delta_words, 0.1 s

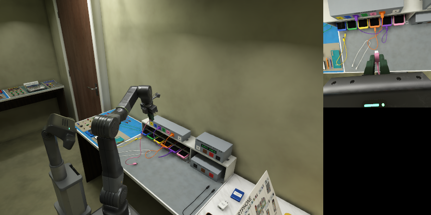R -62 641 1181, 15 96 26, 72 7 -69, 11. Base. Camera 1013, 0 43 90, 100 -1 0

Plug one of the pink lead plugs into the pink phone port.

R right 35 down 43 near 25 tipnear 2 tipright 2 close 11 B500500500
